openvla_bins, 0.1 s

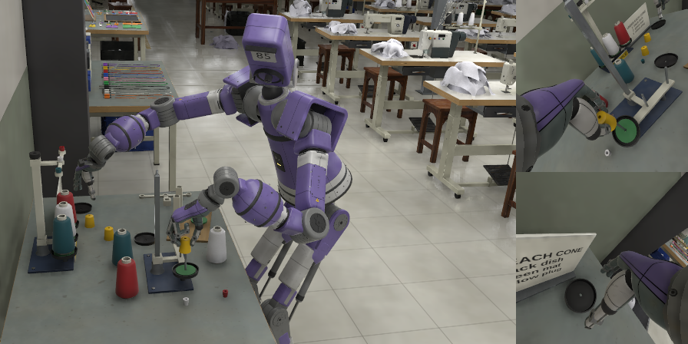R -626 71 2208, -6 93 37, -70 -30 65, 93, tips 15 -7 125, 24 101 126, 6 101 125, -10 40 66. L -205 195 1717, -8 93 35, 100 9 1, 20, tips 15 -28 124, 24 -63 125, 7 -64 125, -10 -43 56. Base. Camera 985, 6 -93 -37

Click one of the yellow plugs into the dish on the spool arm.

128 128 128 128 128 128 246 128 128 128 128 128 128 128 128 128 128 128 128 128 128 130 127 128 128 14 128 128 128 128 128 128 128 128 128 128 128 128 128 128 128
